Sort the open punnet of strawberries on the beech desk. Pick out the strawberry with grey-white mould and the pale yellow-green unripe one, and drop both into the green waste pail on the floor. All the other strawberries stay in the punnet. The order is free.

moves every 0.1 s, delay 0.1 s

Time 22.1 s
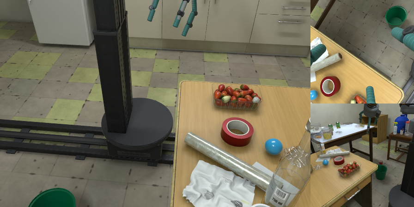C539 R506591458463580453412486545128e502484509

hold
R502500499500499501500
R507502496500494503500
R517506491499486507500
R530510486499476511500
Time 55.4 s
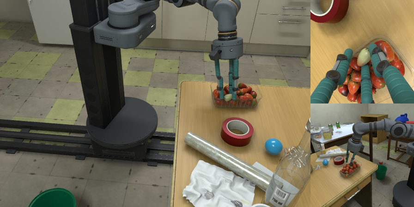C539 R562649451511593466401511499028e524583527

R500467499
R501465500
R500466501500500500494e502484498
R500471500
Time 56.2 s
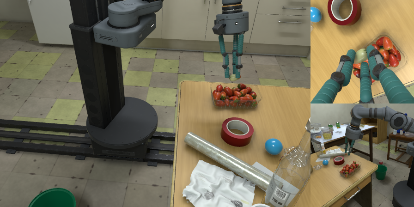C539 R562629451511594466401511499026e525573526

hold
hold
hold
R499501500500501501500
R497502499501503501500
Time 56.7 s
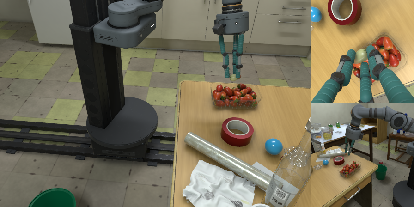C539 R562628451511593466401511499026e525572526

R494502499501505502500
R492503499502508502500
R490503500502510503500
R489504499503511504500
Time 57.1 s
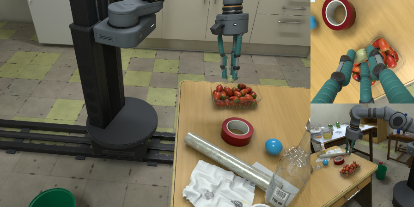C539 R559630451505594468401508509026e526572525

R488503499503512504500e506493491
R487504500504514504500e507498489
R486503501505515504500e507505486
R486502501505517504500e509507482
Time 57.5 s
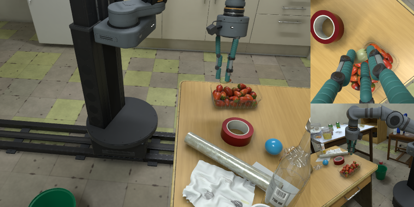C539 R554631451494596473404501528026e529571522

R486502501506519504500e508504480
R486501502507521504500e507499477
R485501503507521504500
R486500503507521503500
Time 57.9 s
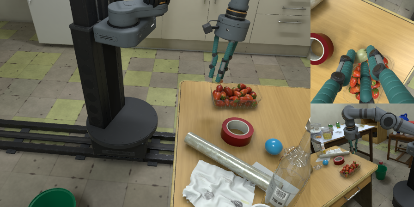C539 R548631452481597485416492554026e532572514

R488499503507521502500
R488499502508521501500e494486473
R489499502507520501500e492484475
R490499502507519500500e488482476
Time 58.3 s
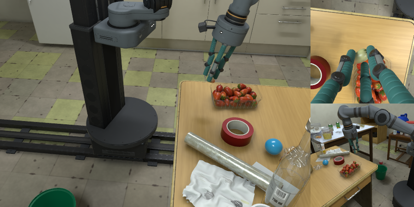C539 R543631453476597502437483576026e531568504

R491498503507520499500e486485475
R489497503509526498500e480491472
R486495504511534497500
R482494504514545495500
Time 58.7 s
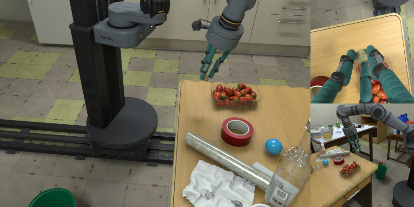C539 R538630454481596520467475591026e526562493

R479491503516556490500
R480489501515558487500
R483489500510551487500
R487492499506543488500
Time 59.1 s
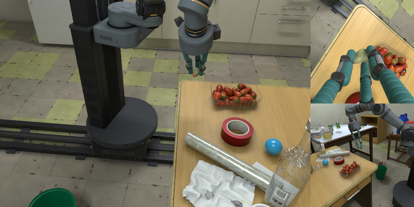C539 R530626455520590540533456583026e506556483

R488493498504538489500
R486494496502534490500
R485494496501532491500e476479528
R485495497500531491500
